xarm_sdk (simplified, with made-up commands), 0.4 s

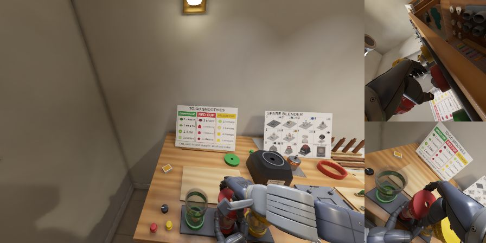R 362 -136 164, 1 1 -100, 99 17 1, 82, tips 4 0 124, 28 95 125, 10 99 125, -10 43 56, -22 42 51. L 357 -141 67, 98 -3 -17, 3 100 1, 57, tips 13 -9 125, 23 -80 125, 5 -83 125, -12 -85 121, -26 -86 109. Base. Camera 123 9 614, 86 8 -50, 9 -100 0
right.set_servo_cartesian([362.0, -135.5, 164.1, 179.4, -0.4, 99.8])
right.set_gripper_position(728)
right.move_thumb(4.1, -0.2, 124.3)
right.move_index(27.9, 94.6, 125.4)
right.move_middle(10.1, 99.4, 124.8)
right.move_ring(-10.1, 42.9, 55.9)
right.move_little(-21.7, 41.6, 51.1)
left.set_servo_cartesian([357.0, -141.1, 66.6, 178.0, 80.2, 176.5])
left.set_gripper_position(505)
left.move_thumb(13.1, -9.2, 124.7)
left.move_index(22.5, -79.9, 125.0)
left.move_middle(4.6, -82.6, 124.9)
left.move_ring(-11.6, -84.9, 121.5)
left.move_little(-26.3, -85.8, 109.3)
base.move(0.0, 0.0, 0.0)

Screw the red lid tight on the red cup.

right.set_servo_cartesian([362.4, -139.6, 161.5, 180.1, -0.1, 97.0])
right.set_gripper_position(605)
right.move_thumb(30.0, 62.8, 111.8)
right.move_index(20.1, 58.9, 122.4)
right.move_middle(4.7, 60.9, 118.7)
right.move_ring(-10.2, 42.9, 55.7)
right.move_little(-21.1, 40.8, 51.8)
left.set_servo_cartesian([356.7, -138.8, 66.7, 179.1, 79.8, 179.7])
left.set_gripper_position(383)
left.move_thumb(14.1, -17.6, 123.7)
left.move_index(22.0, -75.9, 124.4)
left.move_middle(4.7, -80.6, 124.4)
left.move_ring(-11.5, -84.3, 121.5)
left.move_little(-26.3, -85.8, 109.4)
base.move(-0.1, 0.0, 0.0)
